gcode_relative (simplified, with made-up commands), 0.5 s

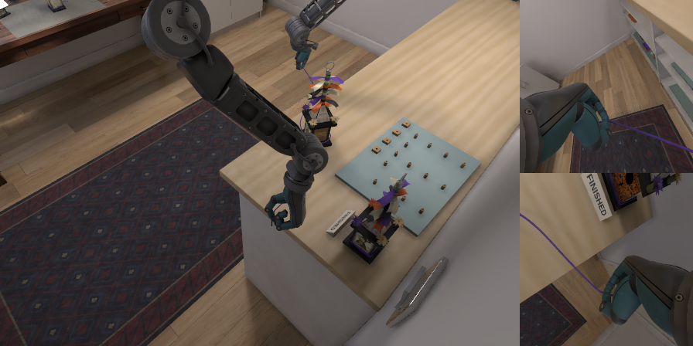R 326 -413 885, -50 -54 -68, 79 4 -61, 0, tips 18 39 106, 20 49 107, 7 45 63, -11 43 56. L -141 248 789, 0 -16 -99, 31 -94 15, 0, tips 17 -39 105, 20 -48 107, 7 -45 63, -10 -43 56. Base. Camera 607 -728 1612, -44 44 -79, 70 72 1

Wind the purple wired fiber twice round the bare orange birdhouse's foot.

T1 G91 G1 X0.2 Y-37.2 Z0.2
T2 G91 G1 X0.3 Y-37.6 Z0.9
M100 (base) 0.2 36.4 0.0
